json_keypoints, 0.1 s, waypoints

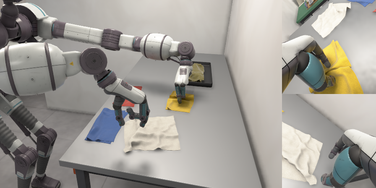R 842 -331 992, 0 1 -100, 99 12 0, 31, tips 21 23 153, 22 94 154, 8 54 93. L 978 110 880, 7 1 -100, -1 100 1, 13, tips 22 -34 152, 23 -81 153, 9 -53 89. Base. Camera 1038 -983 1435, -22 87 -44, 97 24 0
{"right": {"points": [842.6, -331.8, 1112.4, 817.0, -334.2, 992.4, 867.7, -327.8, 992.3], "thumb": [21.0, 22.8, 153.2], "index": [21.7, 94.4, 154.4], "middle": [8.2, 54.2, 93.1]}, "left": {"points": [969.4, 108.8, 999.6, 977.7, 126.2, 880.1, 977.9, 93.6, 879.8], "thumb": [21.5, -34.2, 152.3], "index": [23.2, -81.3, 153.1], "middle": [8.9, -53.1, 89.1]}, "base": [0.0, 0.0, 0.000]}

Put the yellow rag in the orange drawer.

{"right": {"points": [843.1, -331.7, 1111.8, 817.7, -334.1, 991.9, 868.0, -327.8, 991.8], "thumb": [21.1, 22.4, 153.2], "index": [21.7, 94.4, 154.3], "middle": [8.2, 54.2, 93.3]}, "left": {"points": [969.6, 106.7, 997.6, 977.8, 129.1, 878.1, 978.1, 86.8, 877.7], "thumb": [21.3, -27.6, 153.1], "index": [22.2, -88.2, 155.1], "middle": [8.8, -54.6, 91.4]}, "base": [-0.3, 0.1, 0.000]}
